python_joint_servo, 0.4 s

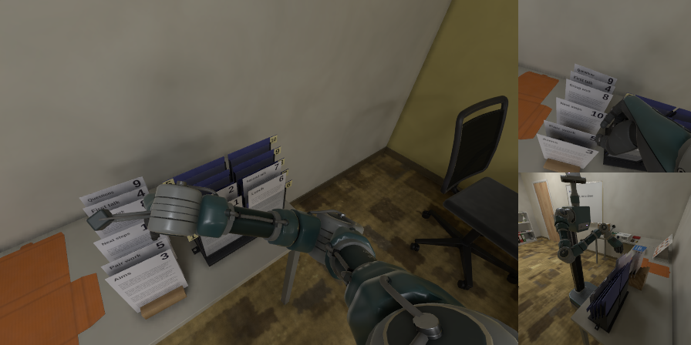R joints 42 29 -50 122 22 -92 74, 515 -1 296, 10 29 -95, 99 -15 6, 4, tips 15 33 125, 15 61 125, 6 43 74, -10 40 66, -22 39 60. Torso joints 824. Base. Camera 125 -46 770, 62 -38 -69, -52 -86 0
arm.servo_j([0.736, 0.505, -0.873, 2.136, 0.381, -1.601, 1.298])
arm.gripper.move(0.004)
arm.move_thumb(0.015, 0.033, 0.125)
arm.move_index(0.015, 0.061, 0.125)
arm.move_middle(0.006, 0.043, 0.074)
arm.move_ring(-0.010, 0.040, 0.066)
arm.move_little(-0.022, 0.039, 0.060)
torso.move(0.824)
base.move(0.000, 0.000, 0.000)

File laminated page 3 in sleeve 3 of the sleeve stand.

arm.servo_j([0.729, 0.338, -0.985, 2.076, 0.233, -1.657, 1.374])
arm.move_middle(0.006, 0.043, 0.075)
arm.move_ring(-0.010, 0.041, 0.066)
arm.move_little(-0.021, 0.039, 0.060)
